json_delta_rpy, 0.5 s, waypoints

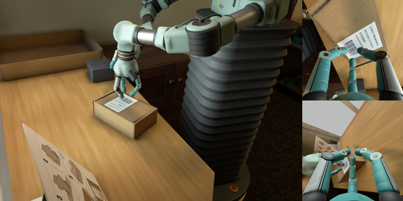R 577 -29 983, 75 54 -38, -31 -21 -93, 14, tips 0 -15 147, 13 7 147, -13 7 147. L 559 138 947, 0 0 -100, 80 59 0, 28, tips 0 22 147, 19 -11 146, -19 -11 147. Base. Camera 723 980 1482, -26 -79 -55, -96 27 6

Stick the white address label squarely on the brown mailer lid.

{"right": {"position": {"x": 2.5, "y": -2.9, "z": 0.7}, "rotation": {"roll": -0.1, "pitch": 0.0, "yaw": 0.0}, "thumb": {"thumb_x": 0.0, "thumb_y": 0.7, "thumb_z": -0.4}, "index": {"index_x": 0.0, "index_y": 0.2, "index_z": 0.0}, "middle": {"middle_x": -0.6, "middle_y": 0.7, "middle_z": 0.1}}, "left": {"position": {"x": -7.8, "y": -5.5, "z": -25.0}, "rotation": {"roll": -0.2, "pitch": 0.2, "yaw": -0.1}, "thumb": {"thumb_x": 0.0, "thumb_y": -0.3, "thumb_z": 0.0}, "index": {"index_x": 0.5, "index_y": 0.2, "index_z": -0.1}, "middle": {"middle_x": 0.0, "middle_y": 0.1, "middle_z": -0.1}}, "base": {"forward": 0.1, "left": 0.0, "turn_left": 0.0}}
